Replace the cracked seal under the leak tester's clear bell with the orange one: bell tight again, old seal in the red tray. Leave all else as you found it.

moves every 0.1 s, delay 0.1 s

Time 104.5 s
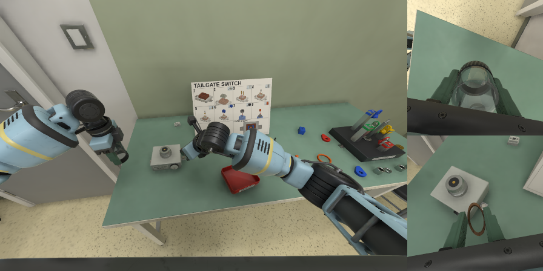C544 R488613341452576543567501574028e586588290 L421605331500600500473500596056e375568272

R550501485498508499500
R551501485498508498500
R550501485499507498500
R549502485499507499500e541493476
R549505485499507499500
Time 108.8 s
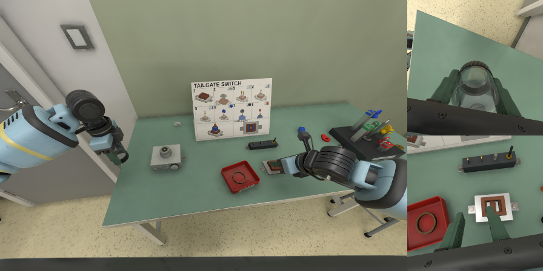C544 R579619333487581558597499523037e640568246 L421605331500600500473500596056e376568272

R553498507501513500500
R553499507501513500494
R553499507502512500500
R553499506502512499494
R552500506502512499500
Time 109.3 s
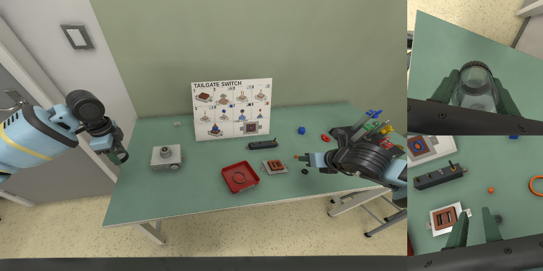C544 R608618337502579561600499499018e644559237 L421605331500600500473500596056e375568272

R551503506502512500500
R551507507503512500500
R549512506503511500500
R543515505503510500500
R536516504502509500497
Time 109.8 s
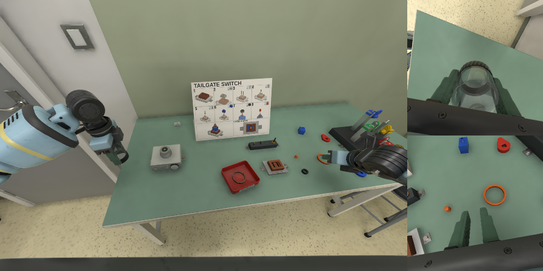C544 R635623341515576563598500478018e645557235 L421605331500600500473500596056e375568272

R525513503501506500500
R515507501501503500500
R507503500e500498502
R502501500500501499500
hold
